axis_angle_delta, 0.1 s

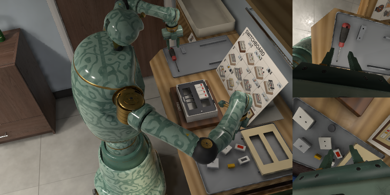R 515 -278 85, 0 0 -100, 72 70 0, 51. L 409 369 110, 0 0 -100, 100 -2 0, 44. Base. Camera 85 -1005 1242, 6 67 -74, 97 -21 -11

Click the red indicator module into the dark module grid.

right position: 0.9 -3.4 -1.1; rotation: -0.02 -0.03 1.00 7.0
left position: 0.0 0.0 0.0
base: 0.0 0.0 0.0
